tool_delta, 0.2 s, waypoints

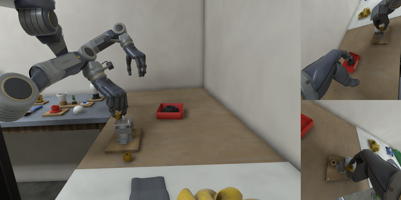R -133 229 674, 0 100 0, 87 0 -49, 8, tips 13 31 124, 17 63 125, 7 45 63, -10 43 56, -22 42 51. L -81 120 960, 0 100 0, -69 0 73, 74, tips 15 -2 124, 24 -92 126, 6 -91 126, -10 -40 66, -21 -39 59. Base. Camera 326, -2 26 97, 100 6 0

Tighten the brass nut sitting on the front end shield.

R500500500500500490499t499499500i500501500m500500500r500499500l501500500 L500500500500500500499t500500500i500500500m500499500r500500500l500500500 B500500500
